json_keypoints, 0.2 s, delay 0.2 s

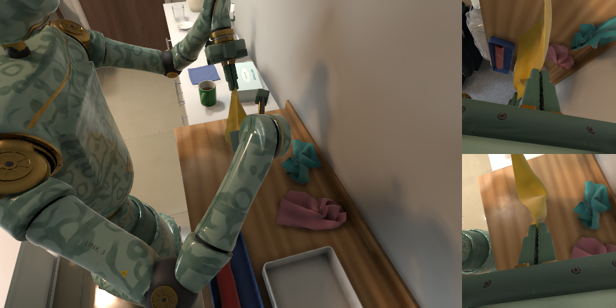R 508 -121 286, 11 65 -75, 99 -8 8, 2. L 502 89 303, 10 -58 -81, 98 18 0, 2. Base. Camera 371 -551 767, 12 63 -77, 98 -20 -1
{"right": {"points": [494.3, -199.1, 376.3, 496.8, -120.1, 285.4, 518.6, -121.8, 287.2]}, "left": {"points": [489.6, 158.5, 400.0, 512.9, 90.8, 303.1, 491.2, 86.8, 303.2]}, "base": [0.0, 0.0, 0.000]}

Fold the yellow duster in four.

{"right": {"points": [497.4, -201.1, 389.5, 497.9, -127.0, 294.4, 520.7, -128.3, 296.3]}, "left": {"points": [494.0, 163.5, 391.9, 516.2, 93.4, 296.4, 495.1, 91.8, 295.0]}, "base": [0.2, -0.2, 0.000]}
